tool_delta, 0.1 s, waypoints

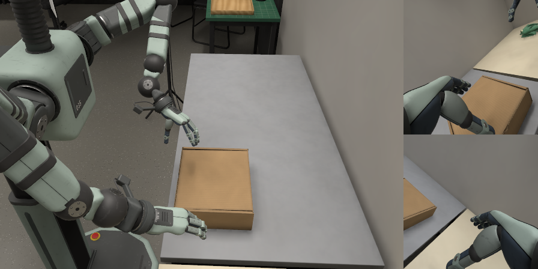R -50 642 464, 16 95 27, 99 -17 1, 81, tips 13 -11 103, 18 89 104, 3 89 105, -11 90 102. L -71 700 835, 7 93 -36, -92 20 33, 81, tips 12 10 103, 18 -89 104, 4 -89 105, -10 -90 102. Base. Camera 1702, 0 63 78, 100 0 0

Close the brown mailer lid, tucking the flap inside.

R500500500500500500499t500500501i500501500m500500500r500500500 L474508471500496495499t500500500i500499500m500500500r500500500 B500500500
